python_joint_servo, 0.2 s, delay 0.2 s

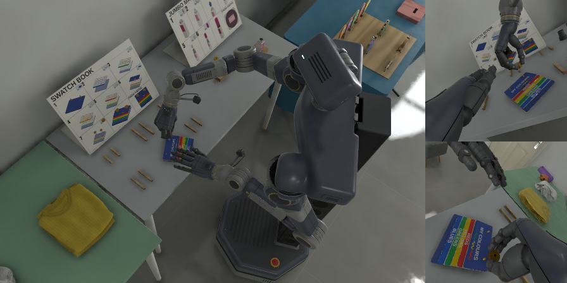R joints 33 61 -80 68 89 -65 -57, 530 -74 876, 0 -1 -100, 12 99 -1, 14, tips 15 30 124, 24 57 125, 6 61 125, -10 43 56, -22 42 51. L joints -9 -26 -16 120 -18 -33 17, 388 54 882, 39 -17 -91, -89 18 -42, 30, tips 55 -104 74, 26 -143 97, 4 -153 102, -18 -145 97, -40 -122 87. Torso joints 618. Base. Camera 229 691 2226, 8 -49 -87, -97 -23 5
right.servo_j([0.568, 1.058, -1.397, 1.184, 1.557, -1.135, -0.996])
right.gripper.move(0.014)
right.move_thumb(0.015, 0.030, 0.124)
right.move_index(0.024, 0.057, 0.125)
right.move_middle(0.006, 0.061, 0.125)
right.move_ring(-0.010, 0.043, 0.056)
right.move_little(-0.022, 0.042, 0.051)
left.servo_j([-0.156, -0.457, -0.281, 2.092, -0.309, -0.580, 0.302])
left.gripper.move(0.030)
left.move_thumb(0.055, -0.104, 0.074)
left.move_index(0.026, -0.143, 0.097)
left.move_middle(0.004, -0.153, 0.102)
left.move_ring(-0.018, -0.145, 0.097)
left.move_little(-0.040, -0.122, 0.087)
torso.move(0.618)
base.move(0.000, 0.000, 0.000)

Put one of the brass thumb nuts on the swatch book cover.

right.servo_j([0.561, 1.064, -1.408, 1.171, 1.579, -1.121, -1.011])
right.gripper.move(0.000)
right.move_thumb(0.015, 0.036, 0.123)
right.move_index(0.023, 0.057, 0.125)
right.move_middle(0.006, 0.055, 0.123)
right.move_ring(-0.010, 0.043, 0.057)
right.move_little(-0.022, 0.042, 0.052)
left.servo_j([-0.200, -0.308, -0.418, 1.896, -0.352, -0.697, 0.302])
left.gripper.move(0.029)
left.move_middle(0.004, -0.154, 0.101)
left.move_little(-0.040, -0.123, 0.084)
